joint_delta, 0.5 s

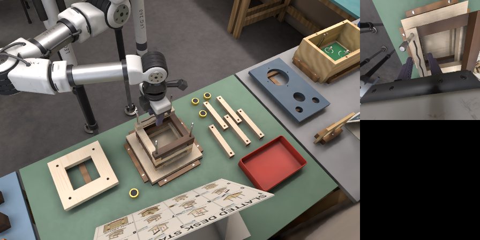R joints 73 91 -88 141 -88 91 -21, 545 -11 127, 0 0 -100, 100 -1 0, 38. Torso joints 661. Base. Camera 980 -242 841, -45 34 -83, 53 84 6

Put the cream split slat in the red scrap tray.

R500499498500498499501462 B500500500
